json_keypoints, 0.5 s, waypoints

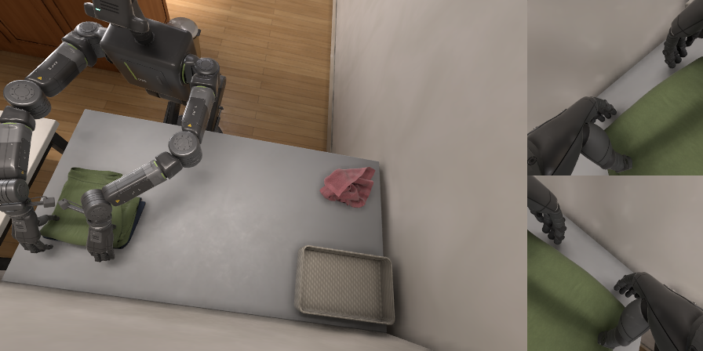R 743 -105 58, -12 1 -99, 97 21 -11, 81, tips 15 -1 124, 21 94 125, 4 95 125, -12 95 122, -27 96 107. L 716 82 58, -10 -4 -99, -99 -6 11, 81, tips 15 1 124, 21 -95 125, 4 -95 125, -12 -95 122, -28 -96 107. Base. Camera 712 532 1039, -38 1 -92, -27 96 12
{"right": {"points": [757.3, -106.8, 177.3, 694.7, -115.9, 63.7, 792.3, -94.5, 52.6], "thumb": [14.7, -1.0, 124.0], "index": [20.6, 94.5, 124.9], "middle": [4.0, 94.6, 124.8], "ring": [-12.3, 94.7, 121.6], "little": [-27.4, 95.8, 106.7]}, "left": {"points": [728.5, 87.1, 177.2, 666.0, 78.5, 63.3, 765.9, 85.0, 52.6], "thumb": [14.6, 1.1, 124.5], "index": [21.2, -94.6, 125.2], "middle": [4.2, -94.7, 125.0], "ring": [-12.3, -94.7, 121.7], "little": [-27.6, -95.9, 106.6]}, "base": [0.0, 0.0, 0.000]}

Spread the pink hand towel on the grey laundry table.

{"right": {"points": [717.1, -110.9, 267.0, 663.6, -119.5, 148.6, 762.6, -99.0, 145.5], "thumb": [14.8, -1.1, 124.0], "index": [20.6, 94.6, 124.9], "middle": [3.9, 94.7, 124.8], "ring": [-12.2, 94.7, 121.6], "little": [-27.3, 95.9, 106.7]}, "left": {"points": [693.2, 90.4, 267.9, 639.9, 85.6, 149.2, 740.8, 89.4, 146.7], "thumb": [14.7, 0.8, 124.5], "index": [20.7, -95.1, 125.3], "middle": [4.2, -94.8, 124.9], "ring": [-12.2, -94.7, 121.1], "little": [-27.5, -96.2, 106.6]}, "base": [-0.1, 0.0, 0.000]}
